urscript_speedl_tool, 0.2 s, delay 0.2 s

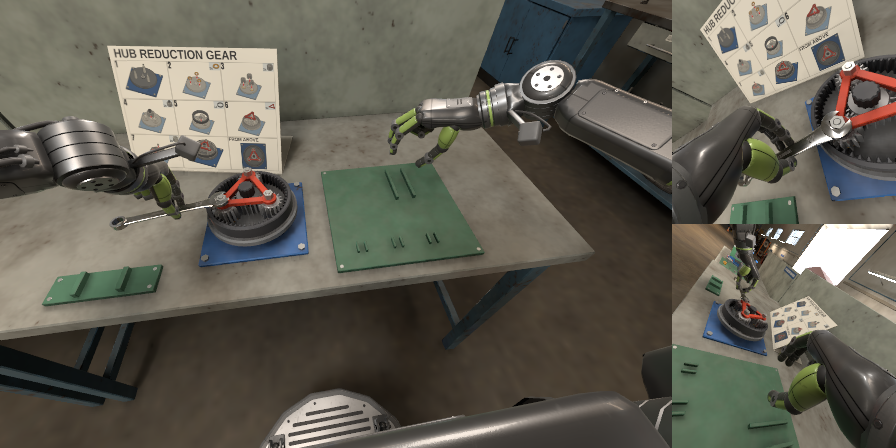R 142 321 448, -40 91 11, -88 -41 24, 45, tips 15 17 125, 24 77 125, 7 77 125, -10 40 66, -21 39 59. L -312 382 360, -1 100 0, 37 1 -93, 13, tips 16 -31 124, 24 -59 125, 6 -60 125, -10 -43 56, -22 -42 51. Base. Head -9 50. Camera 485, 0 77 64, 100 0 0

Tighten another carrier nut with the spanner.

speedl(in_tool([0.000, 0.000, 0.000, 0.00, 0.00, 0.00]), a=5) # right
rq_move(134) # right
set_thumb([0.000, 0.000, 0.000]) # right
set_index([0.000, 0.000, 0.000]) # right
set_middle([0.000, 0.000, 0.000]) # right
set_ring([0.000, 0.000, 0.000]) # right
set_little([0.000, 0.000, 0.000]) # right
speedl(in_tool([0.003, -0.058, 0.002, -0.01, 0.04, 0.69]), a=5) # left
rq_move(255) # left
set_thumb([0.000, 0.000, 0.000]) # left
set_index([0.000, 0.000, 0.000]) # left
set_middle([0.000, 0.000, 0.000]) # left
set_ring([0.000, 0.000, 0.000]) # left
set_little([0.000, 0.000, 0.000]) # left
set_base([0.000, 0.000, 0.00])
set_head([0.00, 0.00])
